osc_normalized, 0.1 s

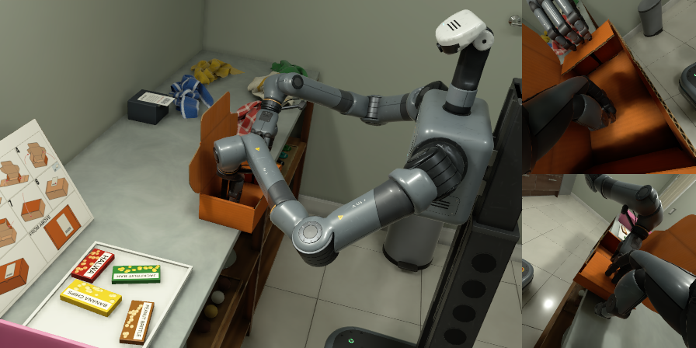R 540 -117 892, 0 13 -99, 5 99 13, 55, tips 17 8 123, 27 84 125, 6 76 123, -16 87 121. L 567 73 818, -2 16 -99, -16 97 16, 0, tips 16 -41 123, 24 -52 123, 6 -50 124, -13 -51 121. Base. Camera 193 1368 1723, 20 -84 -51, -95 -29 11

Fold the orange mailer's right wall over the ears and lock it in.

[0.002, 0.023, 0.007, 0.000, -0.001, 0.008, -0.25, 0.000, 0.000, 0.000, 0.000, 0.000, 0.000, 0.000, 0.007, 0.001, 0.000, 0.000, 0.000, 0.000, 0.000, 0.000, 0.000, 0.000, 0.000, 0.99, 0.000, 0.000, 0.000, 0.000, 0.000, 0.000, 0.000, 0.000, 0.000, 0.000, 0.000, 0.000, 0.000, 0.000, 0.000]
